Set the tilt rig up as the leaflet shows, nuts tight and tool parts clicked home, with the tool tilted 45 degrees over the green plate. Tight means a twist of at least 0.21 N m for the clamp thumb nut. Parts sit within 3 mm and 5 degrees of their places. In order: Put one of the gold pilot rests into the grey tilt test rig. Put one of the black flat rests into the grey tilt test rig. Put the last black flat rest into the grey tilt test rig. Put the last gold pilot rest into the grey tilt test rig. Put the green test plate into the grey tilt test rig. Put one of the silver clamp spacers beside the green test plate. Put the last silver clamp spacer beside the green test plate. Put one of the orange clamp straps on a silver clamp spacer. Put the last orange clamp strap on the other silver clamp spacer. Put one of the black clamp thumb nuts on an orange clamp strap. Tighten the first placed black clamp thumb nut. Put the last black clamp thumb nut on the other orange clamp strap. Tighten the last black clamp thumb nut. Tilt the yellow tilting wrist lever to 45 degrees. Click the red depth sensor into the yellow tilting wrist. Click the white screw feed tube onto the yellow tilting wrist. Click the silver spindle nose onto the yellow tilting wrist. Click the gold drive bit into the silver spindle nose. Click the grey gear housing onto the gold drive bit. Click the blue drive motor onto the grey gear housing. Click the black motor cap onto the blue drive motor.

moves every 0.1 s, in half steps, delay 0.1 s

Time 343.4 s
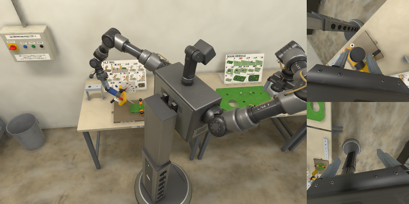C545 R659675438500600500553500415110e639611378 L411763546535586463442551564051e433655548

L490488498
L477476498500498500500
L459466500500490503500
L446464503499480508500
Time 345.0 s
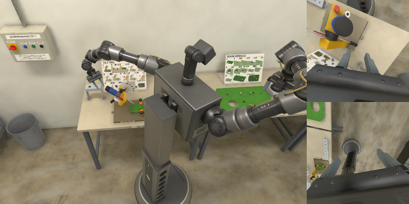C545 R658675438500600500553500415110e639611378 L396772558536593490416528454042e424675536

Re500500500 L513548510487438503500e491556476
L516550507484438500500e493556482
L519554508483438498500e494556484
L522552505483438498500e497554477
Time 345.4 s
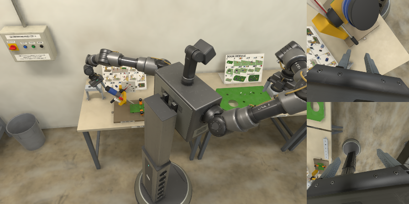C545 R659676438500600500553500415110e639611378 L399781559538592496440522423042e423684533

L527558504482438497500
L530558502481438495500
L533558502481442495500
L533558502483448496500
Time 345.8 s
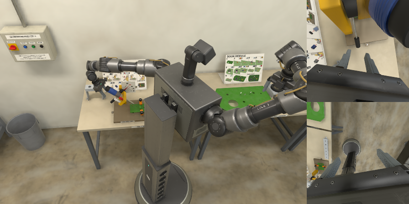C545 R658675438500600500553500415110e639611378 L405794560541591503486509401042e423699528

L531554500486462496500
L527546501489474496500
L518532503496488498500
L510520502
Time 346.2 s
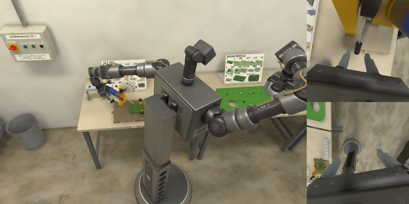C545 R658675438500600500553500415110e639611378 L411804560543590505512500401042e424708526

L504510499500500500500
hold
hold
hold
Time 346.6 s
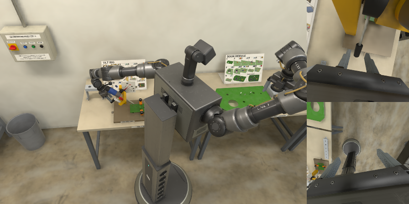C545 R659675438500600500553500415110e639611378 L412806560543590505512500401042e424709526

hold
L504508502
L510518502
L515532503
L518540500
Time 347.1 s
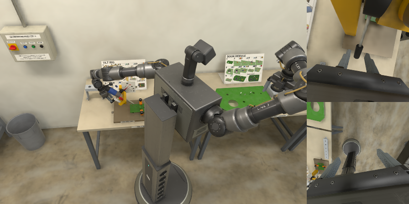C545 R659675438500600500553500415110e639611378 L413809561543590505512500401042e425710526

L517534502
L510522500
L506512501
L503506500
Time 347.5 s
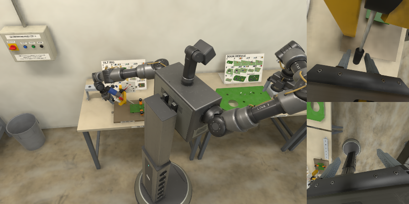C545 R658675438500600500553500415110e639611378 L416816561543590505512500401042e426715527

hold
hold
L500500500500500500475
hold
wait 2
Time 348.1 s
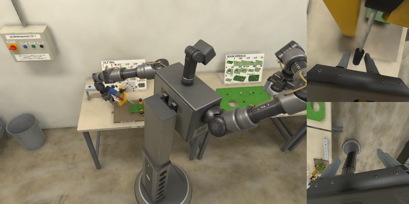C545 R659675438500600500553500415110e639611378 L416816561543590505512500401035e427716527

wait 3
L500500500500500500494
hold
hold
L497498500500500503500
L494496499499500506500
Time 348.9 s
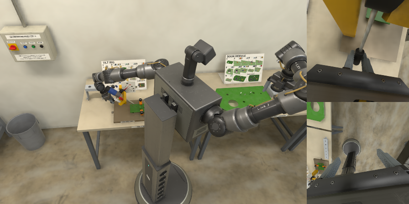C545 R658675438500600500553500415110e639611378 L416816561542590505512500401022e427716526

L494494499499500508500
L493494501
L494494499
hold
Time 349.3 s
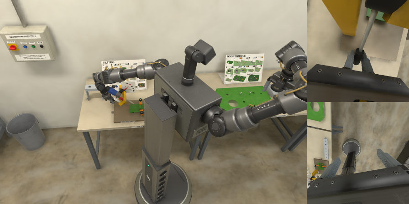C545 R659675438500600500553500415110e639611378 L416816561539592504512500401022e426715524

hold
L500500500500500500500
hold
hold
hold
